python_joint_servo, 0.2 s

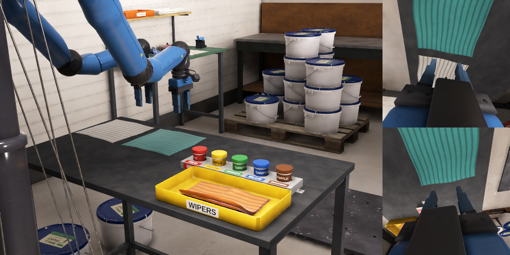R joints -13 32 68 0 -99 -77, 610 -91 1006, 0 0 -100, 100 0 0, 49. L joints -12 31 69 0 -100 -78, 608 107 1006, 0 0 -100, -100 0 0, 48. Torso joints 839. Base. Camera -801 -1216 1485, 76 58 -30, 60 -80 -3
right.servo_j([-0.230, 0.557, 1.178, 0.000, -1.731, -1.344])
right.gripper.move(0.049)
left.servo_j([-0.206, 0.545, 1.196, -0.002, -1.742, -1.366])
left.gripper.move(0.048)
torso.move(0.839)
base.move(0.000, 0.000, 0.000)

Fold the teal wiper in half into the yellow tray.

right.servo_j([-0.230, 0.558, 1.173, -0.001, -1.728, -1.343])
left.servo_j([-0.205, 0.546, 1.193, -0.002, -1.739, -1.367])
